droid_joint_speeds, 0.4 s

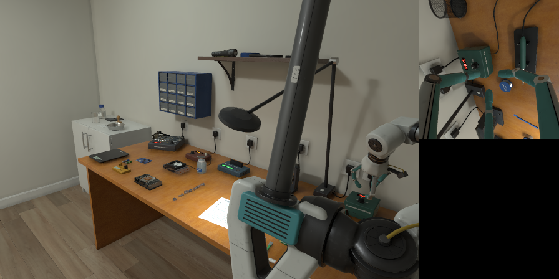R joints 135 41 -111 105 -93 63 104, 666 -84 949, 54 13 -83, -69 64 -35, 39, tips 0 -26 200, 23 13 200, -23 13 200. Torso joints 195. Base. Camera -430 -229 1415, 72 63 -29, 66 -75 2

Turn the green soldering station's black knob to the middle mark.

[-0.36, -0.42, 0.07, -0.99, 0.41, 0.17, -0.70, 0.77, 0.000, 0.000, 0.000, 0.000, 0.000, 0.000, 0.000, 0.000, 0.000, 0.000, 0.000, 0.000, 0.000]
